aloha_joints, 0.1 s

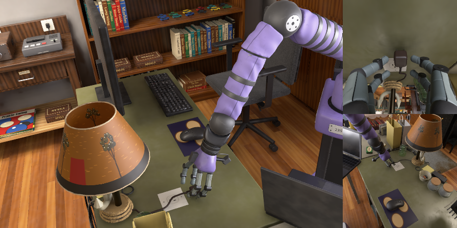R joints 44 54 1 99 -57 2 -32, 509 -426 49, 31 -32 -89, 71 71 0, 46, tips 18 -31 146, 18 31 146, -18 31 146, -18 -31 146. Torso joints 540. Camera 1204 -54 844, -72 -43 -54, -46 88 -10
[0.770, 0.935, 0.024, 1.723, -1.000, 0.038, -0.554, 0.36, 0.018, -0.031, 0.146, 0.018, 0.031, 0.146, -0.018, 0.031, 0.146, -0.018, -0.031, 0.146, 0.540]

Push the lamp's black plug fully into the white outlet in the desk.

[0.766, 0.935, 0.020, 1.724, -0.999, 0.034, -0.552, 0.36, 0.018, -0.030, 0.146, 0.018, 0.030, 0.146, -0.018, 0.030, 0.146, -0.018, -0.030, 0.146, 0.540]
